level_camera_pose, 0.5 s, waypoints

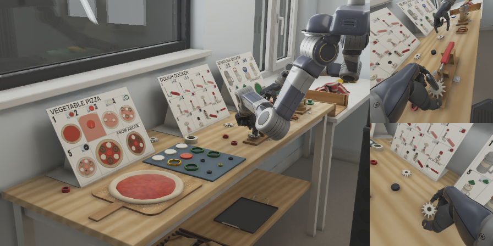R 418 655 2296, -10 94 -33, -95 0 30, 35, tips 15 12 124, 15 81 126, 7 43 74, -10 40 66, -21 39 59. L 300 654 1940, 30 95 7, 19 1 -98, 44, tips 15 -6 124, 15 -87 126, 7 -44 74, -10 -41 65, -21 -40 59. Base. Camera 713, 0 31 95, 100 0 0
R604664824490594467405500530035t500500500i500500500m500500500r500500500l500500500 L575664735530595507519501402044t500500500i500500500m500500500r500500500l500500500 B500500500

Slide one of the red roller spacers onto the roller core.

Rt500501500 L558664726532594510529500404045t500501501l500501501
